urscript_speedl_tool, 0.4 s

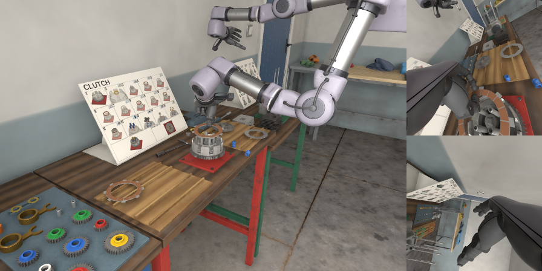R 199 153 1549, 86 45 25, -20 -17 97, 96, tips 15 -12 123, 26 105 124, 5 106 125, -16 106 122, -40 102 103. L 33 376 954, 2 99 11, -6 11 -99, 1, tips 15 -34 109, 22 -55 110, 5 -45 63, -12 -42 55, -28 -39 51. Base. Camera 492, 1 40 92, 100 -2 0

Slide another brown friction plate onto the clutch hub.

speedl(in_tool([0.000, 0.000, 0.000, 0.00, 0.00, 0.00]), a=5) # right
rq_move(0) # right
set_thumb([0.000, 0.000, 0.000]) # right
set_index([0.000, 0.000, 0.000]) # right
set_middle([0.000, 0.000, 0.000]) # right
set_ring([0.000, 0.000, 0.000]) # right
set_little([0.000, 0.000, 0.000]) # right
speedl(in_tool([-0.001, -0.001, 0.005, 0.00, 0.00, 0.00]), a=5) # left
rq_move(254) # left
set_thumb([0.000, 0.000, 0.000]) # left
set_index([0.000, 0.000, 0.000]) # left
set_middle([0.000, 0.000, 0.000]) # left
set_ring([0.000, 0.000, 0.000]) # left
set_little([0.000, 0.000, 0.000]) # left
set_base([0.000, 0.000, 0.000])
